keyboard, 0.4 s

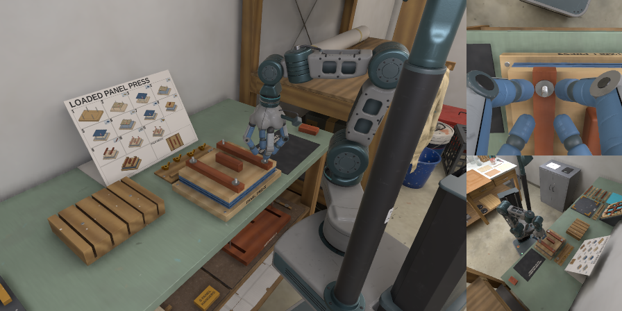R 111 535 875, -1 100 1, -99 -1 -11, 37, tips 0 -28 157, 28 0 157, 0 28 157, -28 0 157. Base. Camera 666, 1 54 84, 100 -2 0

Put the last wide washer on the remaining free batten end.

> a67 r9 w60 x6 index -3 0 -1 middle 0 -2 -1 ring 1 0 -1
